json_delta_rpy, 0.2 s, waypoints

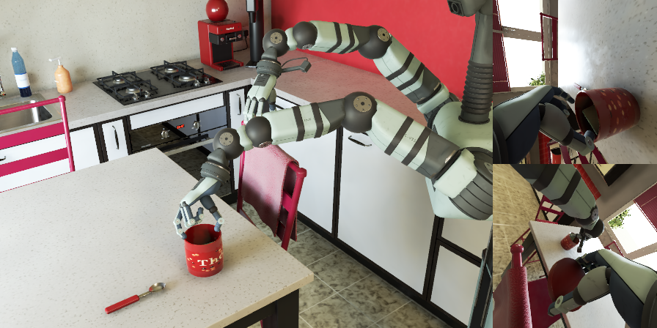R 554 31 1282, -2 3 -100, 34 94 2, 79, tips 13 -8 104, 17 83 106, 3 84 107, -10 83 102. L 644 348 1151, -27 47 -84, -87 -50 0, 40, tips 13 -3 99, 13 -76 100, 5 -36 59, -9 -35 52. Camera 355 1178 1758, 19 -87 -46, -98 -19 -4

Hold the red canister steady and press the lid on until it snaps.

{"right": {"position": {"x": -0.1, "y": -0.2, "z": 0.7}, "grip": 0.80, "thumb": {"thumb_x": -1.0, "thumb_y": 17.0, "thumb_z": 3.0}, "index": {"index_x": -0.6, "index_y": -12.3, "index_z": 2.0}, "middle": {"middle_x": 0.1, "middle_y": -4.8, "middle_z": 0.2}, "ring": {"ring_x": 0.0, "ring_y": 0.2, "ring_z": 0.0}}, "left": {"position": {"x": 0.0, "y": 0.0, "z": 8.0}, "grip": 0.52, "thumb": {"thumb_x": 0.0, "thumb_y": 1.6, "thumb_z": 1.1}, "index": {"index_x": 0.1, "index_y": -0.1, "index_z": 0.2}, "middle": {"middle_x": 0.0, "middle_y": -0.1, "middle_z": 3.0}, "ring": {"ring_x": 0.0, "ring_y": 0.8, "ring_z": 2.7}}}
